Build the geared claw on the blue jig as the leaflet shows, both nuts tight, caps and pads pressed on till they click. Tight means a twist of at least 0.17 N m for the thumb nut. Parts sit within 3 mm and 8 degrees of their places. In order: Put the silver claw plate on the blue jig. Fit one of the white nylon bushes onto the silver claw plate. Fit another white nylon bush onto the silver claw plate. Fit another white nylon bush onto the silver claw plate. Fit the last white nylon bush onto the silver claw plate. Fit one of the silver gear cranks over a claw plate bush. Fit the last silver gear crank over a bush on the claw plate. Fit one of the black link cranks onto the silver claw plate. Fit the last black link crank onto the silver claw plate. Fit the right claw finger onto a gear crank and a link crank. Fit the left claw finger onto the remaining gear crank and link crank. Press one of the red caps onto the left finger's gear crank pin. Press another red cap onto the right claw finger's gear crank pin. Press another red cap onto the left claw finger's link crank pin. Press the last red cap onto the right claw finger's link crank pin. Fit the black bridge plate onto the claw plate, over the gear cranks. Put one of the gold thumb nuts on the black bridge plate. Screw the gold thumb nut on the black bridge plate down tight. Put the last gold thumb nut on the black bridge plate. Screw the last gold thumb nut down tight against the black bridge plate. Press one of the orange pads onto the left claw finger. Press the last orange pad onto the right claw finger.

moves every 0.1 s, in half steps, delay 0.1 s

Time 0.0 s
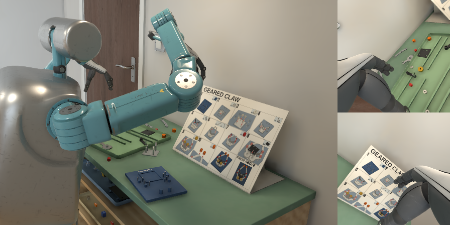C517 R517563542500600500588500548096t515488623i521606624m504606625e512556473 L423596626500600500412500452096t515512623i521394624m504394625e353600618

hold
B497503505
B489511517
B477521533
B467529548
B460535559
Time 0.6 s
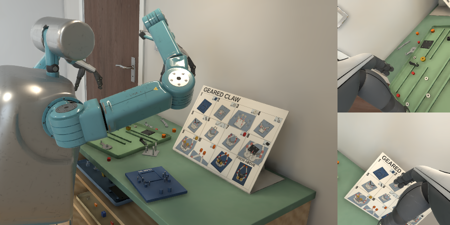C517 R505563553500600500584500554096t515488623i521606624m504606625e507556481 L405596630500600500416500446096t515512623i521394624m504394625e341600618

B456538563
B457537562
B461534557
B468528547
B478519533
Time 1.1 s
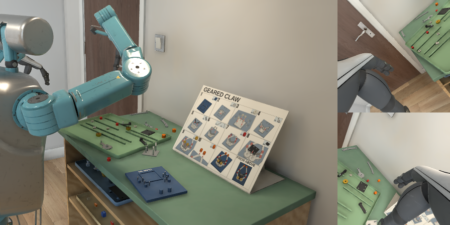C517 R457563581500600500570500571096t515488623i521606624m504606625e476556512 L343596635500600500430500429096t515512623i521394624m504394625e284601608

B490509516
hold
hold
hold
hold
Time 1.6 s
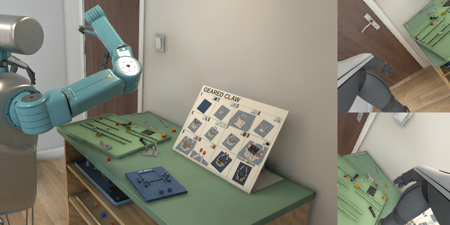C517 R449563585500600500567500574096t515488623i521606624m504606625e467556518 L332596634500600500433500426096t515512623i521394624m504394625e269601603

hold
hold
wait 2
R500498500 L500498500
Re500498500 Le501502506
R499498498e501498502 L500498500e504504511
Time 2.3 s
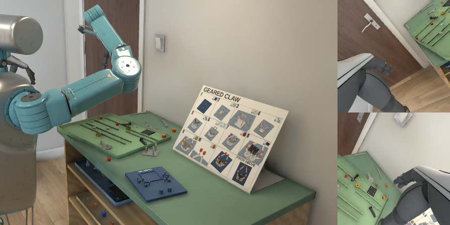C517 R448563585500600500567500574096t515488623i521606624m504606625e467556518 L332596634500600500433500426096t515512623i521394624m504394625e269600603

R500498500e501500502 Le504508516
Re501498502 Le505506518
Re499500503 Le505508518
Re499502503 Le508508518
Re498502501 Le507508517
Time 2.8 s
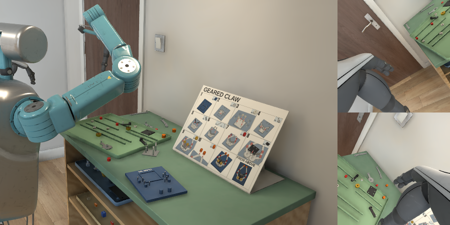C517 R448563585500600500567500574096t515488623i521606624m504606625e467556519 L332595634500600500433500426096t515512623i521394624m504394625e270602607

R500500500e498502501 L500500500e507508517
R500502500e498504501 Le506508515
Re498506501 L500500500e504506511
L500502500e504502507
R500500500 L500502500e502502503
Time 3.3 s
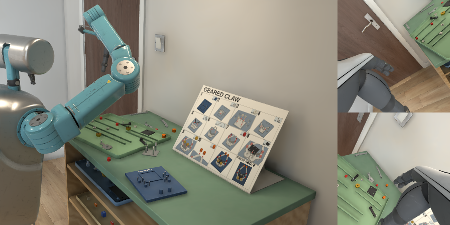C517 R449563586500600500567500574096t515488623i521606624m504606625e467557519 L332595634500600500433500426096t515512623i521394624m504394625e272604611

hold
R500502500
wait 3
Rm500497500
Ri498500500m500480498
Ri496500500m500453483
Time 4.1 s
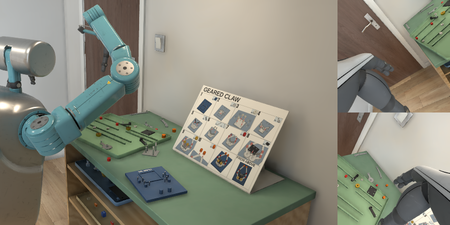C517 R448563585500600500567500574096t515488623i521606624m504606625e467558520 L332596634500600500433500426096t515512623i521394624m504394625e272604611

Ri495500500m502445459
Rm502461454
Ri498500500m502485468
hold
Rm500499496
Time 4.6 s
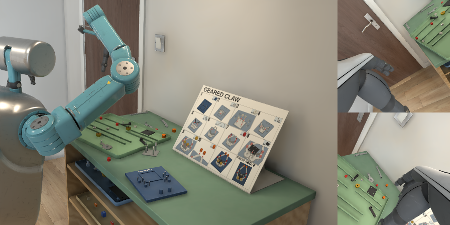C517 R448563585500600500567500574071t515488623i516604624m506544579e467558520 L332596634500600500433500426096t515512623i521394624m504394625e272604611

Rt500501500i500499500
R508510498500502500500t500506501i500493501e507498489 L514500508500502500500
R520526491500504500500t500511501i500489501e520500475 L531500519500506500500
R535544485500506500500t500515501i500486501e534506458 L553498532500510500500
R546558479500508500500t500513500i500486500e540512450 L570498543500512500500
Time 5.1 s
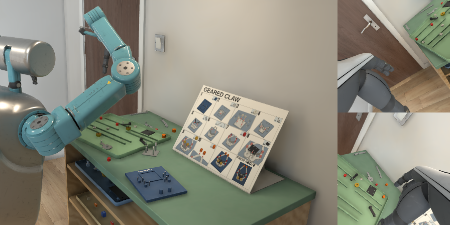C517 R450565585500600500568500573062t515494624i516598625m506543575e469558517 L335596636500600500432500427096t515512623i521394624m504394625e272602611

R555568476500510500500t500512500i500494500e542512440 L576498549500512500500
R559574474500512500500t500506500i500495500e540514436 L575498547502512499500
R560578473501512502500t500507500i500493500m500500499e538524442 L564498540501510497500
R562578472501512502500t500501500i500499500 L550498532501508497500
R562580472500512500500t500506500i500494500 L530500520501506497500
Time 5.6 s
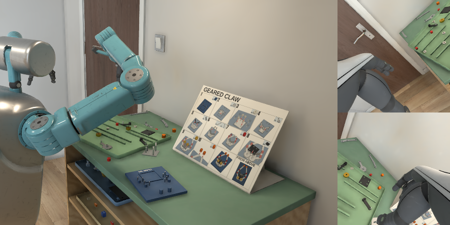C517 R464583579500600500574500567039t515510624i516584625m506543575e479562502 L353595647499600499425499434096t515512623i521394624m504394625e275584614

R560580473500512500500t500499500i500501500 L511500507
R557582475498512501500t500499500
R555582476500512500500 L500500500502500499500
R553586477500512500500
R548588480500512500500e516542463 L500500500
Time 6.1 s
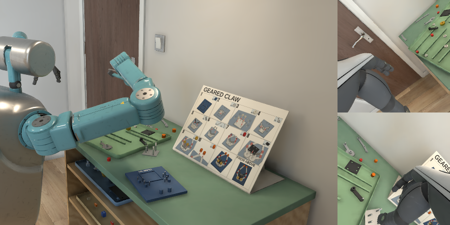C517 R480605572500600500581500558037t515511624i516582625m506543574e487575491 L357595649500600500423500436096t515512623i521394624m504394625e277580614

R539584483500510500500e510536474
R527578487500510500500e508536482
R517564493e507538492
R510550497499504498500
R503530498
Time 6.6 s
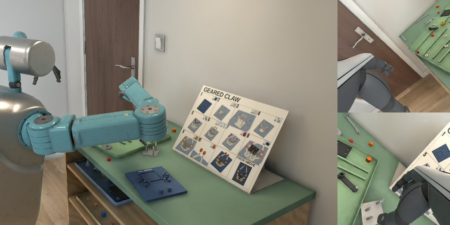C517 R489625568499600500586500551037t515511624i516583625m506543574e490585485 L357595649500600500423500436096t515512623i521394624m504394625e277580614

R500512500500502500500
hold
R500500500
hold
hold
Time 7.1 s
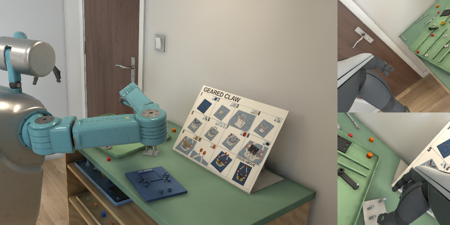C517 R489629567500600500587500550037t515511624i516583625m506543574e491588485 L357595649500600500423500436096t515512623i521394624m504394625e277580614

R496512500
R491528500
R491538500
R496536500502500499500
R499532498
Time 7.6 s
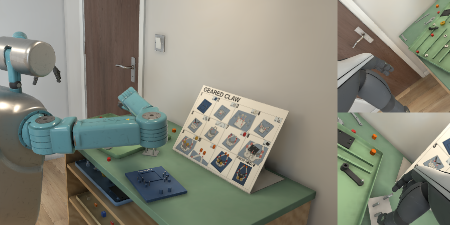C517 R488635567500600500587500550037t515511624i516583625m506543574e491590485 L357595649500600500423500436096t515512623i521394624m504394625e277580614

R502522499
R500512500
hold
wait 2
Rt500505500i500495500
hold
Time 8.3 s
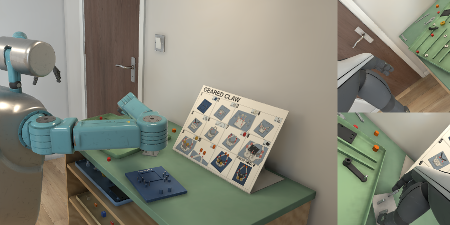C517 R488639567500600500587500550037t515511624i516583625m506543574e491592485 L357595649500600500423500436096t515512623i521394624m504394625e277580614

Ri500495500
Rt500504500i500495500
Rt500499500
Rt500508499i500492499m500500499
Rt501518497i501483497m500500497
Rt502528494i502476494
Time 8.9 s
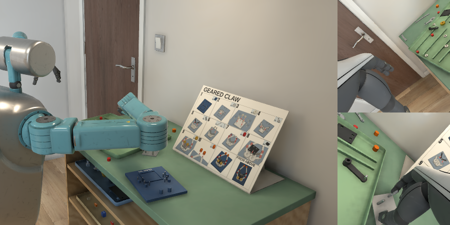C517 R488639567500600500587500550030t515515624i515576625m506543573e491592485 L357595649500600500423500436096t515512623i521394624m504394625e277580614

Rt502526494m500500497
Rt502523494i503479494m500500497
Rt501513497i502488497m500500497
Rt499504500i500495500m500500497
Rt499498502i499501502m500500497
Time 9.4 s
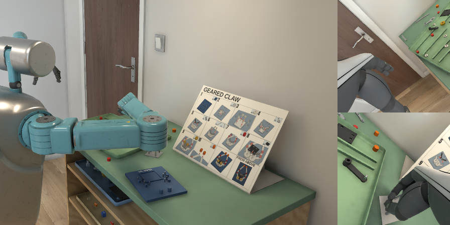C517 R488639567500600501587500550000t517539621i518554621m506543568e491592485 L357595649500600500423500436096t515512623i521394624m504394625e277580614

R500498500t499501500i499499500m500500497
R502486499t500504499i500495499m500500497
R500470500t500503499i500497499
R500450500t501504499i501496499m500501498
R500438500t500504499i500496499e496466505
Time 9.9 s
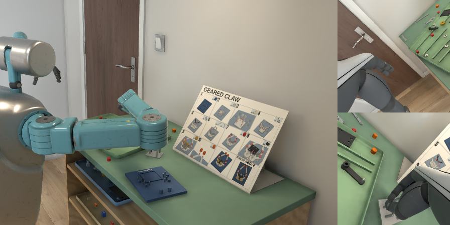C517 R488634567500600501587500550000t516539621i517552622m506543564e491591485 L357595649500600500423500436096t515512623i521394624m504394625e277580614

R500438500t500507498i501494498m500502499
R500450500t499496503i499505503m500499511
R500472500t499496503i499505503
R500490500t499498503i499503503
Rt500502501i500498501m500501503
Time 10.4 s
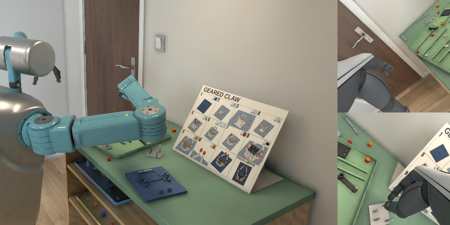C517 R488623567500600500587500550000t515537624i516556625m506543573e490585486 L357595649500600500423500436096t515512623i521394624m504394625e277580614

Rt500505500i500495500
Rt500505500i501494499
R510502494500502500500t500494500i499506500
R526508481500508500500t500487500i499514500
R530520476498510501500t500482500i499518500
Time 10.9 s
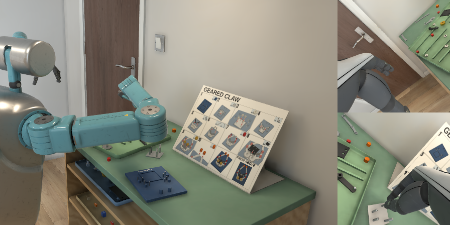C517 R489623566500600500587500549000t515538625i516556626m506544574e490585485 L357595649500600500423500436096t515512623i521394624m504394625e277580614

R519534485498510501500t500481500i499519500
R509534495t500482500i499518500
R502518499
hold
hold
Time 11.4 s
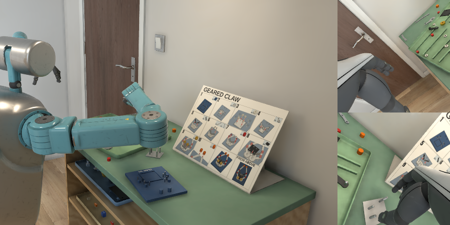C517 R493629564500600500590500544035t515513625i515582626m506544574e491588482 L357595649500600500423500436096t515512623i521394624m504394625e277580614

R500500500500502500500
Rt500499500
hold
R500502500
R498516501
R496530500499498498500
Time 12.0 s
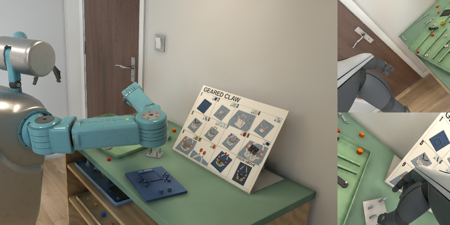C517 R493629563500600500590500543037t515511625i514583626m506544574e491588482 L357595649500600500423500436096t515512623i521394624m504394625e277580614

R497538499e501510497
R499538498
R500532500
R498526501
hold
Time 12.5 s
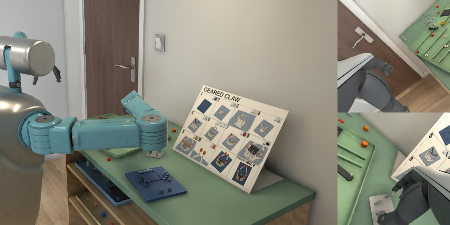C517 R492637563500600499590500544037t515511625i514583626m506544574e491591482 L357595649500600500423500436096t515512623i521394624m504394625e277580614

R500504500
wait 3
Rt500502500i500498500
Rt500505500i500496500
hold
Rt500504500i500495500
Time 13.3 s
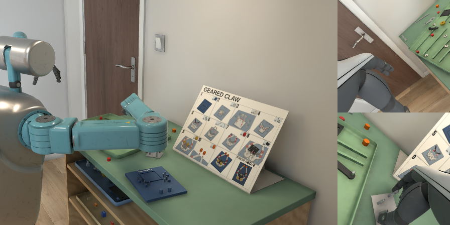C517 R492639564500600499590500544035t515512625i515581626m506544574e491592482 L357595649500600500423500436096t515512623i521394624m504394625e277580614

Rt500504500i500494500
Rt500499500i500494500
Rt501508499i502490499m500500499
Rt502519496i503482496m500500497
Rt502529493i503475493
Rt502527494m500500497
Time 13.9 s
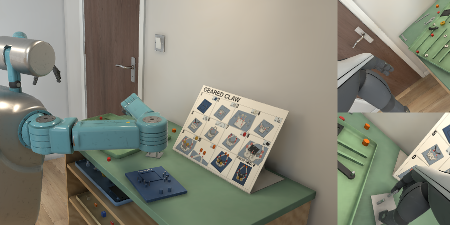C517 R492639563500600499590500544029t515516624i516575626m506544572e491592482 L357595649500600500423500436096t515512623i521394624m504394625e277580614

Rt502528493i503473492m500500497
Rm500500497
Rm500500497
hold
R500492500m500500497
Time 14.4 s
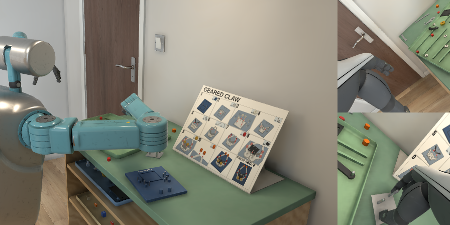C517 R492639564500600499590500544028t515517624i516575626m506544568e491592482 L357595649500600500423500436096t515512623i521394624m504394625e277580614

R500478500
R500458500m500500497
R500442500
R500436500
R500442500m500501498
